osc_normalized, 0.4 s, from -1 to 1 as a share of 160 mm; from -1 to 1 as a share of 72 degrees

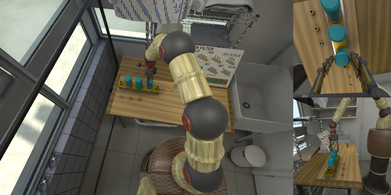R 640 202 146, 1 0 -100, 97 -25 0, 62. Base. Camera 43 198 1070, 44 2 -90, 5 -100 0

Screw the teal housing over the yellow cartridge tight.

[-0.005, 0.000, 0.002, -0.002, 0.001, 0.624, 0.07, 0.000, 0.000, 0.000]
